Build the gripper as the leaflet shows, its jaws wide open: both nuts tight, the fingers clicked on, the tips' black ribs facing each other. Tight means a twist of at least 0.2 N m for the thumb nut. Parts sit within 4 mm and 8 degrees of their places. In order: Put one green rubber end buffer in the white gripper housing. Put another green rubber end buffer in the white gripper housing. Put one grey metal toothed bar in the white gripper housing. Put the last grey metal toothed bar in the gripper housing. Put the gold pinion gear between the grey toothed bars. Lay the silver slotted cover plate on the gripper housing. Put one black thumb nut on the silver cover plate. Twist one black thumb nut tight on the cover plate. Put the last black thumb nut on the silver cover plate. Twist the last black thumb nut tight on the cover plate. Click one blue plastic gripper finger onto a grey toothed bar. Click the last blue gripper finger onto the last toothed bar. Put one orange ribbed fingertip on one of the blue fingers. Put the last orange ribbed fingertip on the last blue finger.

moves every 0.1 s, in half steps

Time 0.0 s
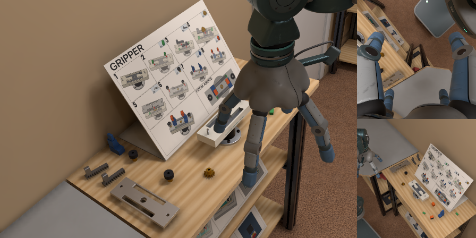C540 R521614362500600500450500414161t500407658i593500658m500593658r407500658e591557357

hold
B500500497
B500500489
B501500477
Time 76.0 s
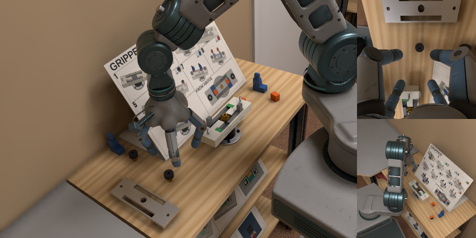C540 R471659407500600500490500600084t500448658i551500657m500551658r449500657e530554416

R422542420t500492500i509500500m500509500r491500500e418542458
R425542422r494500500e422544457
R435540433t500495500i505500500m500506500r495500500e434544462
R451534450i503500500m500503500r497500500e447532467
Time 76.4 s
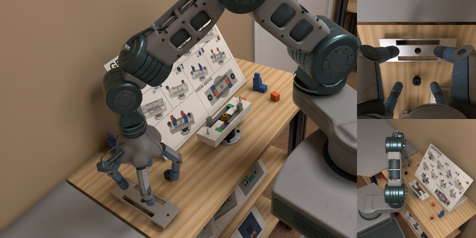C540 R455668391501600500490500600100t500440658i560500657m500560658r441500657e513563407

R471522470e466518479
Re491510494
R496500499
hold
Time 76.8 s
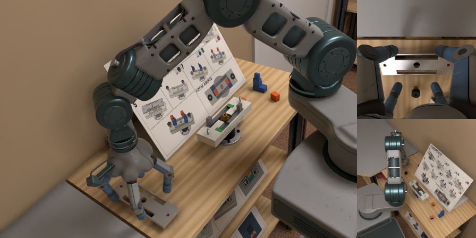C540 R452671387500600500491500600103t500439658i561500657m500561658r439500657e509566404

hold
hold
hold
hold
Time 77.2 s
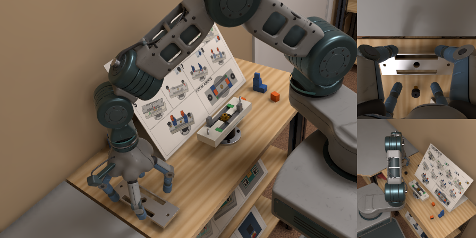C540 R452671387500600500490500600103t500439658i561500657m500561658r439500657e509566404

R502498501
hold
hold
hold
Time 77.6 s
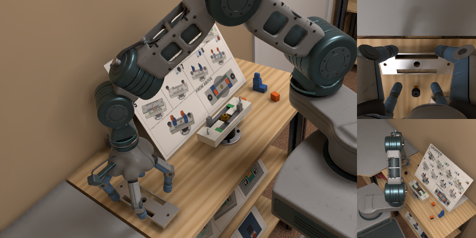C540 R452670387500600500490500600103t500439658i561500657m500561658r439500657e510565405

R498516499
R498528499
R498534499
R500528500
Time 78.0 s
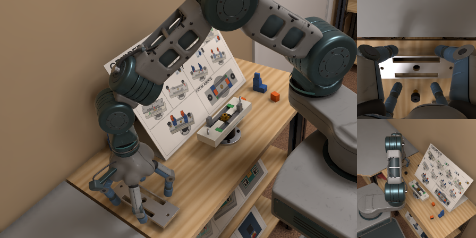C540 R451675387500600500490500600103t500439658i561500657m500561658r439500657e508568404

R502516501
hold
hold
Rt500506500i494500500m500494500r506500500
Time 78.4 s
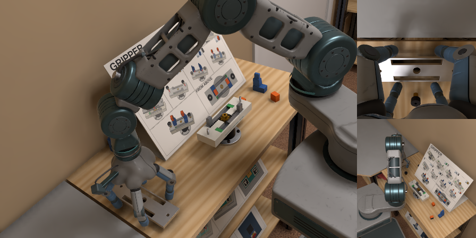C540 R452677387500600500490500600103t500439658i561500657m500561658r439500657e507568404

Rt500512500i488500500m500488500r512500500
Rt500512500i488500500m500488500r512500500
Rt500512500i488500500m500488500r512500500
Rt500503499i494500499m500494499r506500499
Rt500510497i483500496m500482496r518500496
Rt500518495i471500492m500470492r530500492
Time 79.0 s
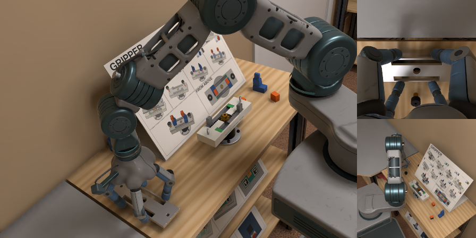C540 R452677387500600500490500600084t500449657i551500657m500551658r448500657e507568404

Rt500520495i469500491m500468491r532500491
hold
hold
R505480505500494500500
R513460514500486500500
